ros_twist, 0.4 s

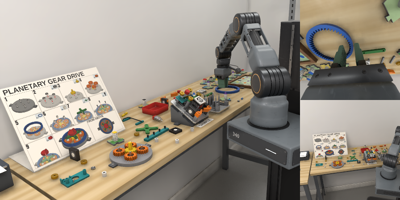R -141 -491 49, -1 1 -100, 93 36 0, 25. Base. Camera 951 747 482, -43 -86 -29, -88 46 -7

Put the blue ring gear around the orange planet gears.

twist: {linear: {x: 0.008, y: -0.008, z: -0.063}, angular: {x: -0.01, y: -0.01, z: 0.01}}
gripper: {position: 0.025}
cmd_vel: {linear: {x: 0.000, y: 0.000}, angular: {z: 0.000}}
